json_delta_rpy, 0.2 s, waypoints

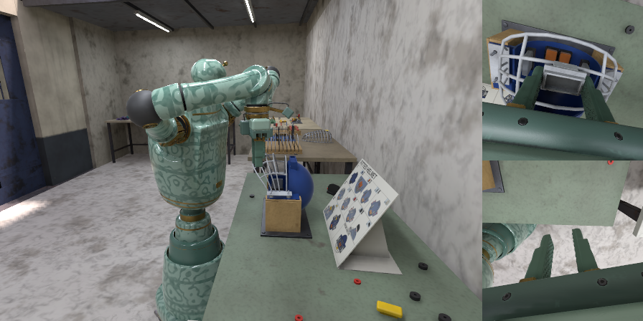R 457 -360 1130, 0 0 -100, 50 -87 0, 27. L 350 41 1050, 2 2 -100, -26 97 1, 50. Base. Camera 689 -1061 1327, -36 90 -26, 93 37 -2

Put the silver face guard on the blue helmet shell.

{"right": {"position": {"x": -0.5, "y": 0.2, "z": 0.3}}, "left": {"position": {"x": 0.2, "y": 0.0, "z": -0.2}, "rotation": {"roll": -0.5, "pitch": -0.1, "yaw": 0.0}, "grip": 0.57}, "base": {"forward": 0.0, "left": -0.1, "turn_left": 0.0}}
